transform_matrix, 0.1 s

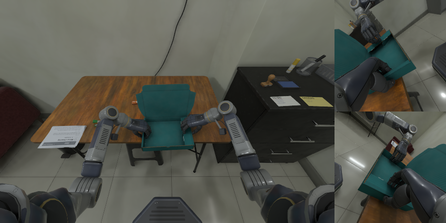R 484 -122 49, 1 20 -98, 4 98 20, 34, tips 15 22 124, 21 72 125, 4 71 125, -13 72 122, -27 74 109. L 472 137 19, 1 -8 -100, -10 99 -8, 6, tips 15 -39 123, 21 -59 124, 4 -61 125, -12 -62 121, -28 -63 109. Base. Head 0 48. Camera 112 1 639, 67 0 -74, 0 -100 0
right matrix: -0.999 0.035 0.015 0.484 0.037 0.979 0.201 -0.122 -0.008 0.201 -0.980 0.049; gripper: 0.034; thumb: 0.015 0.022 0.124; index: 0.021 0.072 0.125; middle: 0.004 0.071 0.125; ring: -0.013 0.072 0.122; little: -0.027 0.074 0.109
left matrix: -0.995 -0.102 0.011 0.472 -0.102 0.991 -0.082 0.137 -0.003 -0.083 -0.997 0.019; gripper: 0.006; thumb: 0.015 -0.039 0.123; index: 0.021 -0.059 0.124; middle: 0.004 -0.061 0.125; ring: -0.012 -0.062 0.121; little: -0.028 -0.063 0.109
base: 0.000 0.000 0.000
head: 0.001 0.838

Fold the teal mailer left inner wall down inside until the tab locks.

right matrix: -0.999 0.034 0.010 0.484 0.035 0.980 0.196 -0.122 -0.003 0.196 -0.981 0.046; gripper: 0.033; thumb: 0.015 0.024 0.124; middle: 0.004 0.072 0.125; little: -0.027 0.075 0.110
left matrix: -0.995 -0.101 0.019 0.472 -0.103 0.983 -0.152 0.136 -0.003 -0.153 -0.988 0.019; gripper: 0.000; thumb: 0.018 -0.063 0.113; index: 0.021 -0.047 0.120; middle: 0.005 -0.055 0.122; ring: -0.012 -0.060 0.120; little: -0.027 -0.062 0.108
head: -0.002 0.839
